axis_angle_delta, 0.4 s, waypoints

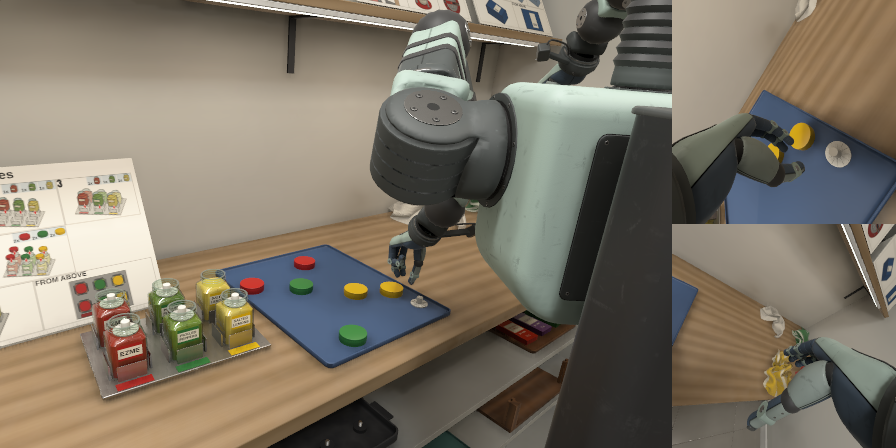R 462 -105 396, 0 0 -100, 100 0 0, 81, tips 13 -10 103, 18 89 104, 3 90 105, -11 90 102. L 450 120 72, -1 0 -100, -90 -44 1, 24, tips 13 -21 104, 20 -57 105, 5 -57 105, -9 -34 55. Base. Camera -428 333 485, 94 -6 -33, -4 -100 7

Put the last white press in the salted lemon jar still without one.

right position: 0.0 0.0 0.0
left position: 0.3 -3.7 -0.7; rotation: -0.13 -0.73 -0.67 0.2; gripper: 2.4; thumb: 0.0 0.0 0.0; index: 0.0 0.0 0.0; middle: 0.0 0.0 0.0; ring: 0.0 0.0 0.0
base: 0.0 0.0 0.0
